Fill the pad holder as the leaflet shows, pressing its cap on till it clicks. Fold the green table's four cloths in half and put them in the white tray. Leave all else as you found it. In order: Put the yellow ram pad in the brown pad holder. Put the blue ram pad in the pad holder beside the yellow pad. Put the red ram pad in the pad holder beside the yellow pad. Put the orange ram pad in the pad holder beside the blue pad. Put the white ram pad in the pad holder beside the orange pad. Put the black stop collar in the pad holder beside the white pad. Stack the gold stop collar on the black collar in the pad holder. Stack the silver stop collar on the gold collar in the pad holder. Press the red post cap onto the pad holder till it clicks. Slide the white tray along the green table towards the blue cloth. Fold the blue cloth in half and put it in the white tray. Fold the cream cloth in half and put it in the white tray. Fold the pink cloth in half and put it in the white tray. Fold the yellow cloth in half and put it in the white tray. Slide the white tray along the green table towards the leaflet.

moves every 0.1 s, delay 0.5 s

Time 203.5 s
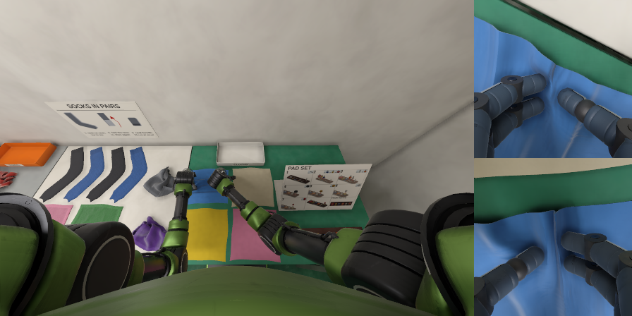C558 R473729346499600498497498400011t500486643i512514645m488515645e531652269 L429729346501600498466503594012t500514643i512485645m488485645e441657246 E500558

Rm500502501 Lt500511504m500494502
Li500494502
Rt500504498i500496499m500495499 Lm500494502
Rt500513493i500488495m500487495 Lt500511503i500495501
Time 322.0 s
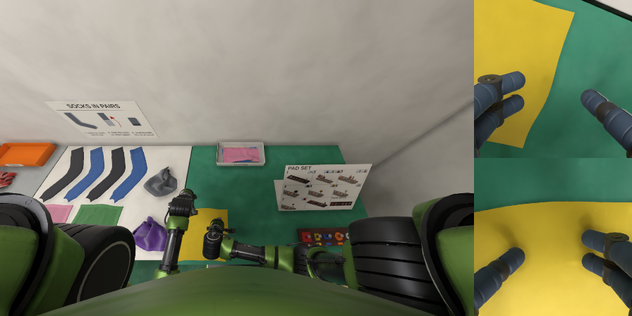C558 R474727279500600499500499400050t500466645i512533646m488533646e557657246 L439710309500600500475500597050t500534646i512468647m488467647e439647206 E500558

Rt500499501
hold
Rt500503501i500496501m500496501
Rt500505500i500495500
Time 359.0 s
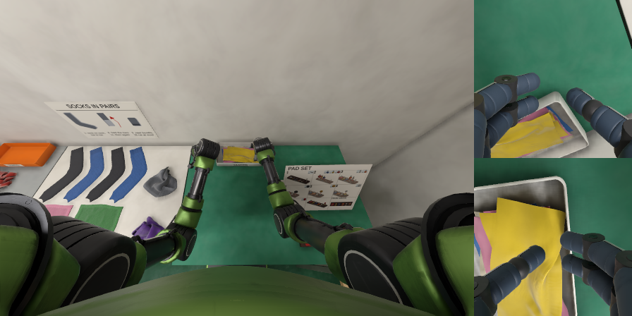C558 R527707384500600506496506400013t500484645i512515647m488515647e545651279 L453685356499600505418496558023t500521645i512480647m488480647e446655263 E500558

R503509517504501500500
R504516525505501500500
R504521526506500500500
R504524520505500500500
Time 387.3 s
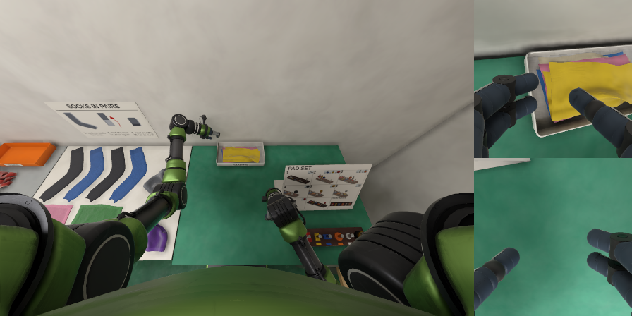C558 R533683300500600500496500400060t500461645i512538647m488538647e573646208 L462681403533586539594474479027t500523645i512479646m488479646e436641299 E500558

hold
hold
L501500499
hold
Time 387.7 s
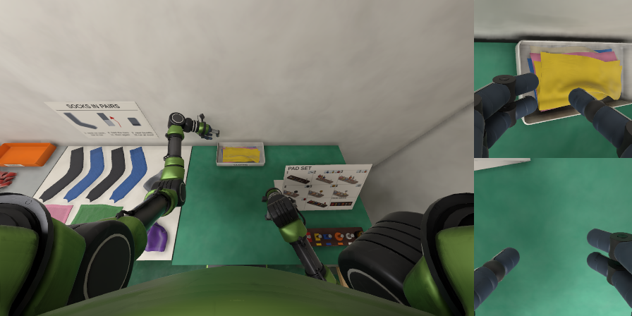C558 R533683300500600500496500400060t500461645i512538647m488538647e573646208 L463680402538587532593464487027t500523645i512479646m488479646e435640301 E500558

hold
L500500499
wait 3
R500501499 L500501499
R500507499e500508501 L500506499e500506501
R500514498e500516501 L500513499e500514501
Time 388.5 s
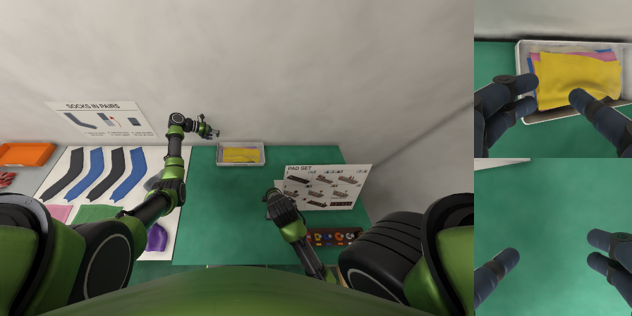C558 R533683300500600500496500400060t500461645i512538647m488538647e573646208 L463680402538587532593464487027t500523645i512479646m488479646e435640301 E500558

R500522498e500523501 L500522499e500522501
R500528499e500525501 L500528499e500524501
R500530499e500525501 L500529499e500524501
R500529499e500525500 L500528499e500524501
R500526499e500525501 L500525499e500524501
R500524499e499526501 L500523499e500524501
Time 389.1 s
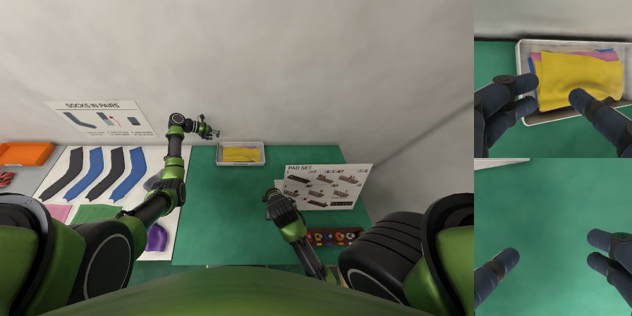C558 R533684300500600500496500400060t500461645i512538647m488538647e573646208 L463680402538587532593464487027t500523645i512479646m488479646e435640301 E500558

R500524499e499526501 L500523499e500524501
R500524499e499526501 L500524499e500524501
R500524499e499526501 L500524499e500524501
R500523499e499526501 L500523499e500524501
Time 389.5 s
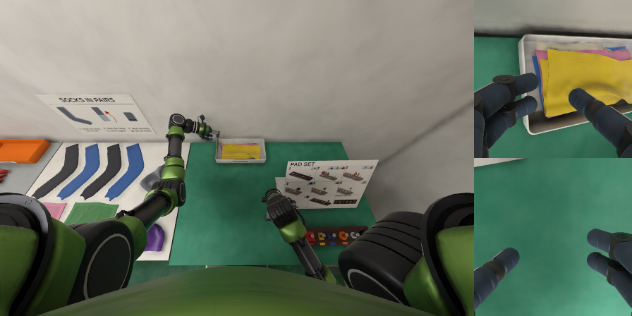C558 R533685300500600500496500400060t500461645i512538647m488538647e574646208 L463682402538587532592464487027t500523645i512479646m488479646e435640301 E500558

R500520499e499526502 L500520499e500524501
R500514499e499522502 L500514499e500520501
L500506499
hold
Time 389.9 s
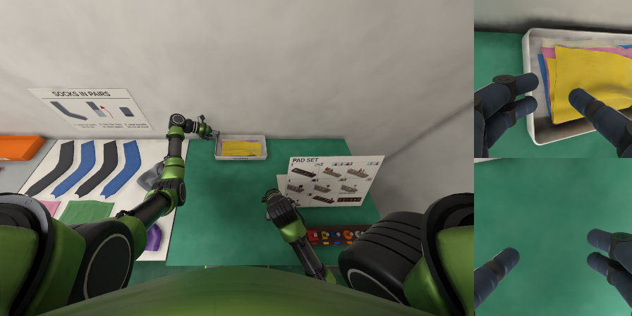C558 R532685300500600500496500400060t500461645i512538647m488538647e574647208 L463682402538587532592464487027t500523645i512479646m488479646e435641301 E500558

hold
hold
hold
L500507499
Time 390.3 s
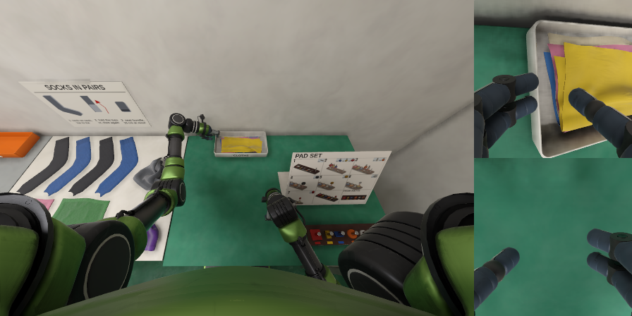C558 R533684299500600500496500400060t500461645i512538647m488538647e573646208 L463681402538587532593464487027t500523645i512479646m488479646e435640301 E500558

L500513499
L500518499
L500517499500500501500
L500512499
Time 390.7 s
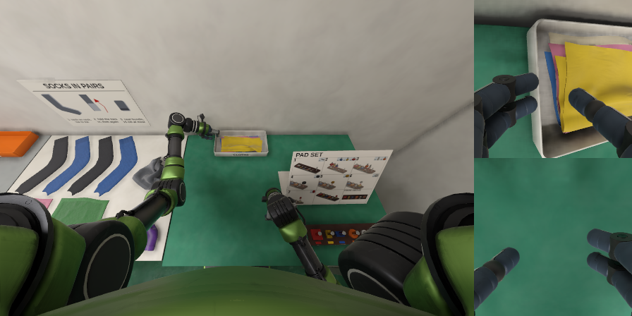C558 R532683300500600500496500400060t500461645i512538647m488538647e573646209 L463680402538587532593464487027t500523645i512479646m488479646e435640301 E500558

hold
L500501499500500500500
hold
hold
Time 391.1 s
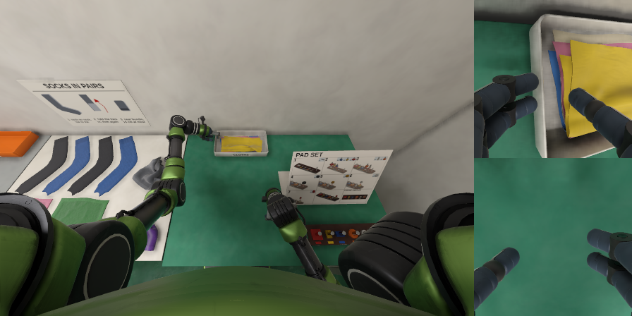C558 R533683300500600500496500400060t500461645i512538647m488538647e573646208 L463684402538587532592464487027t500523645i512479646m488479646e435640301 E500558

L500500499
L500502499
L499505499
L499508499
L499510499
L499511499
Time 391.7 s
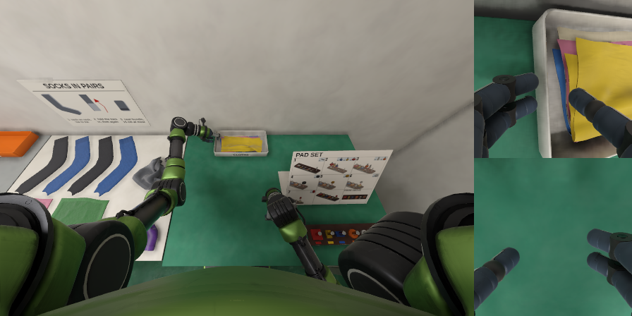C558 R533683300500600500496500400060t500461645i512538647m488538647e573646208 L463687402537587532593465487027t500523645i512479646m488479646e435640301 E500558

L499510499
L499509499
L500507500
L500505500
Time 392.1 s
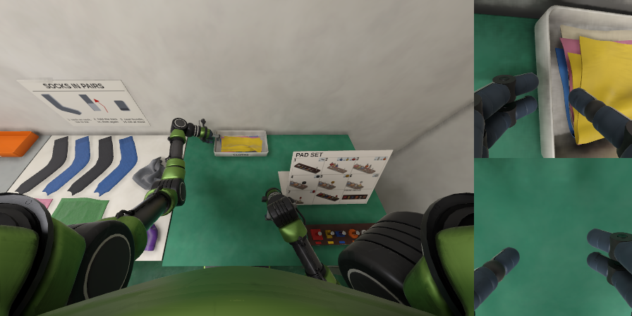C558 R533683300500600500496500400060t500461645i512538647m488538647e573646208 L462689402537587532593465487027t500523645i512479646m488479646e435640301 E500558

hold
hold
hold
Lt500496500i500503500m500503500
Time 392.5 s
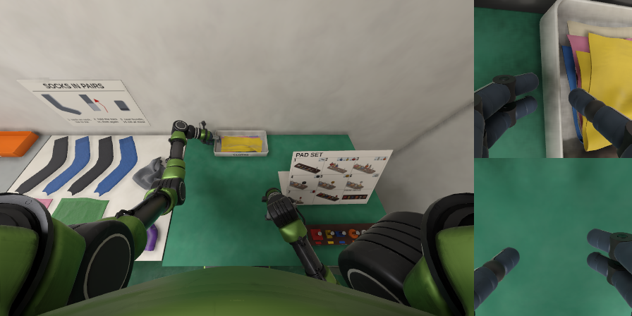C558 R533683300500600500496500400060t500461645i512538647m488538647e573646208 L462693402538587532593465486027t500523645i512479646m488479646e435639302 E500558

Li500504500m500504500
Lt500496500m500504500
Lt500496500i500504500m500504500
Lt500496500i500504500m500504500
Lt500496500i500504500m500504500
Lt500496500i500504500m500504500
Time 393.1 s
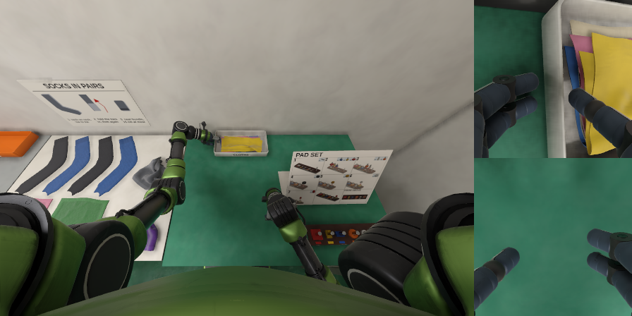C558 R533683300500600500496500400060t500461645i512538647m488538647e573646208 L462694402537587532593465487025t500522645i512479646m488479646e435639302 E500558

Lt500496500i500504500m500504500
Lt500496500i500504500m500504500
Lt500496500i500504500m500504500
Lt500501500i500504500m500504500
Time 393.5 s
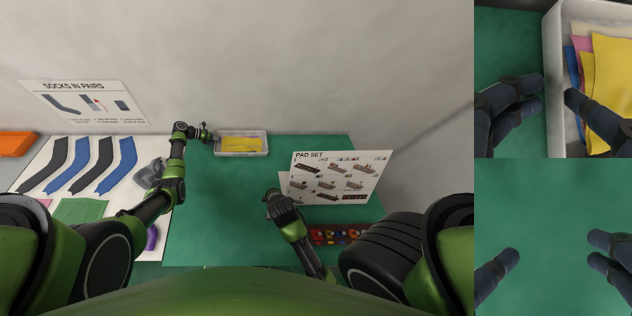C558 R533683300500600500496500400060t500461645i512538647m488538647e573646208 L462694402537587532593465487015t500517645i512484646m488484646e435639302 E500558

Lt500501500i500504500m500505500
Li500504500m500505500
Lt500495498i500502499m500502499
L500499499t500487494i500508496m500508496
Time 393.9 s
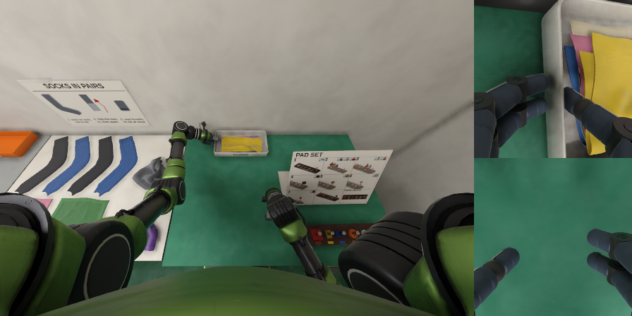C558 R533683300500600500496500400060t500461645i512538647m488538647e573646208 L462694402537587532593465487006t500512645i512489646m488489646e435639302 E500558

Lt500479489i500514493m500514492
Lt500478488i500515492m500516491
L500498499500500499500t500479489i500515492
Lm500515492
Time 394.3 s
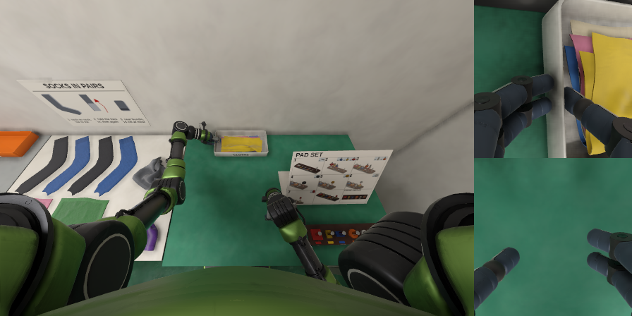C558 R533683300500600500496500400060t500461645i512538647m488538647e573646208 L462694402537587532593465487003t500513646i512493647m488493647e435639302 E500558

hold
hold
L502499497
L505499495
L511499491
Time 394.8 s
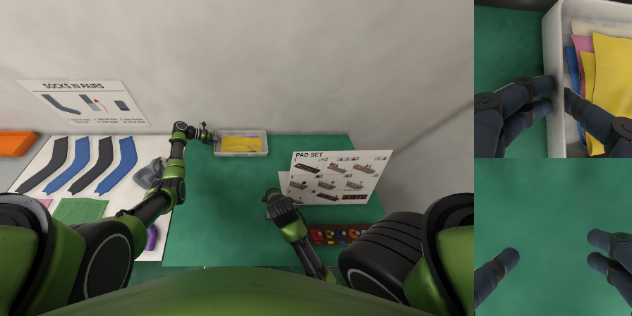C558 R532683300500600500496500400060t500461645i512538647m488538647e573646208 L462695402537587532593465487000t500510644i512494645m488494645e435639302 E500558

L515498489
L520498486
L522498485
L524498485
L525498487
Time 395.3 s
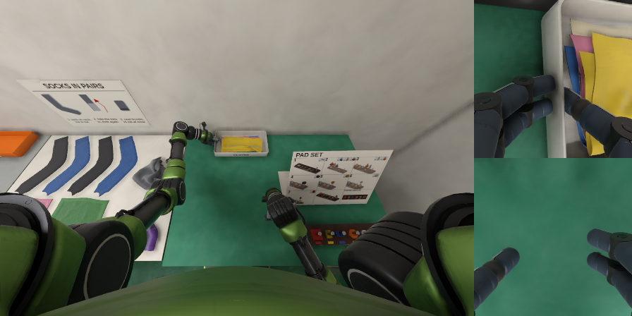C558 R533683299500600500496500400060t500461645i512538647m488538647e573646208 L463695401538587532593465487000t500510644i512494645m488494646e435639301 E500558

L526499489
L526499491
L526499492
L527498494
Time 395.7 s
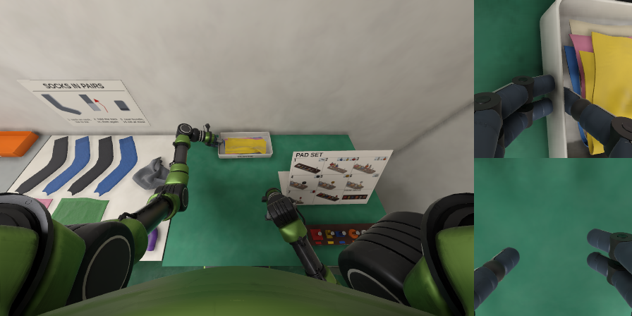C558 R533683300500600500496500400060t500461645i512538647m488538647e573646208 L469694397537587532593465487000t500510644i512494645m488494645e438643296 E500558

L527498495
L528498496
L527498497
L527498497
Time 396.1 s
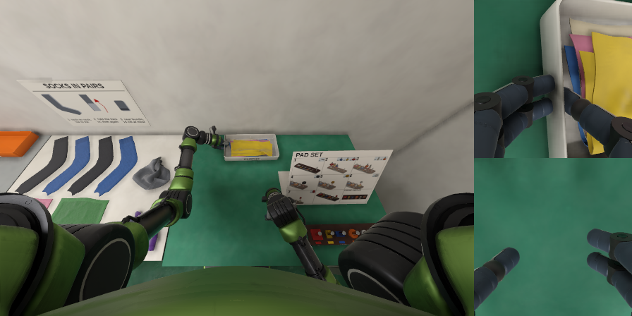C558 R533683300500600500496500400060t500461645i512538647m488538647e573646208 L477694394537587532593465487000t500510644i512494645m488494645e441645292 E500558

L527499497
L527499497
L528498497
L527498497
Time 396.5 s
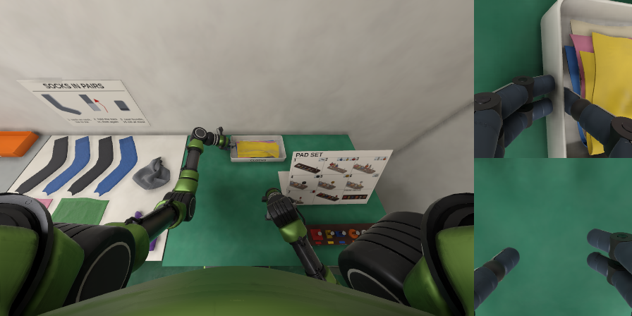C558 R532683300500600500496500400060t500461645i512538647m488538647e573646208 L488694392538587532593465487000t500510644i512494645m488494646e444646291 E500558

L525498497
L522498497
L517498498
L512498498
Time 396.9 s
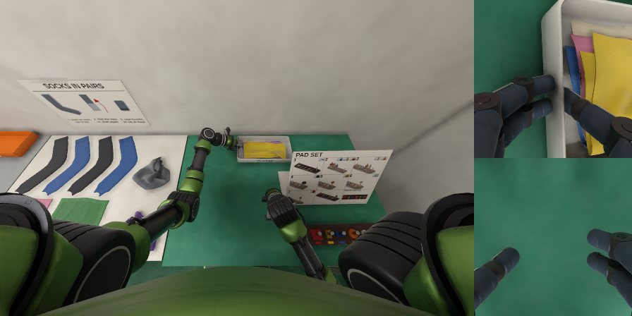C558 R532683300500600500496500400060t500461645i512538647m488538647e573646208 L497694391538587531593465487000t500510644i512494645m488494646e448646291 E500558

L506499498
hold
hold
L500498499
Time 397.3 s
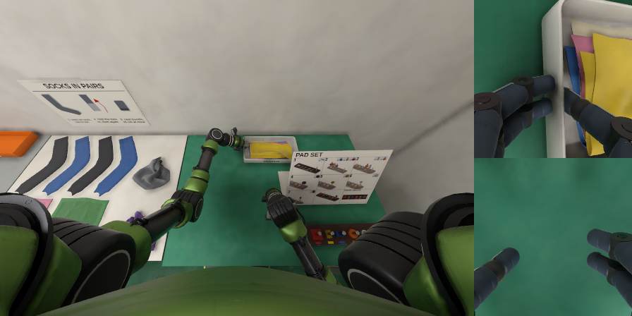C558 R532683300500600500496500400060t500461645i512538647m488538647e573646208 L507694391537587531593465487000t500510644i512494645m488494646e451645291 E500558

hold
hold
hold
hold
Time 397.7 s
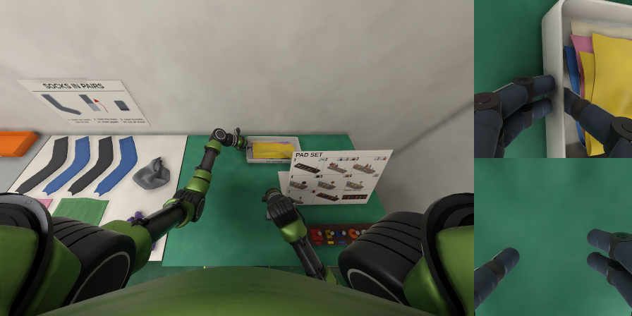C558 R532683300500600500496500400060t500461645i512538647m488538647e573646208 L510694390538587532593465487000t500510644i512494645m488494646e452645291 E500558

L499498499
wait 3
L503498499
L506498498
L513498498
L517499497
L522498497
L525498496
L527498496
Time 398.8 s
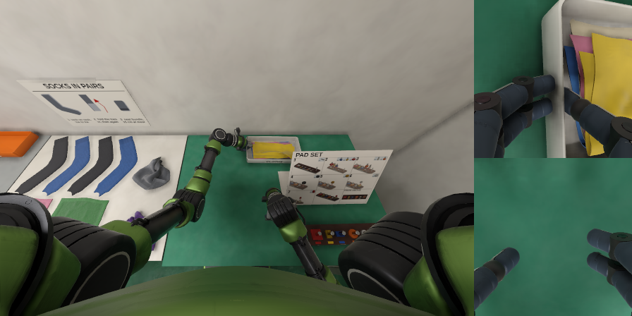C558 R532683300500600500496500400060t500461645i512538647m488538647e573646208 L510694390538587532593465487000t500510644i512494645m488494646e452645291 E500558

L527498497500500499500
L527498497
L527499496
L527498496
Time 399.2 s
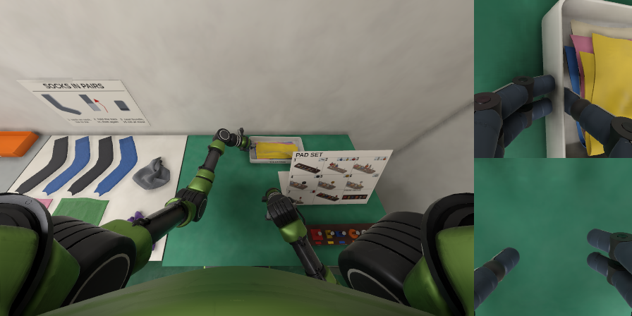C558 R532683300500600500496500400060t500461645i512538647m488538647e573646208 L516694390538587531593465487000t500510644i512494645m488494646e454644292 E500558

L527498496
L527498497
L527499496
L527498497
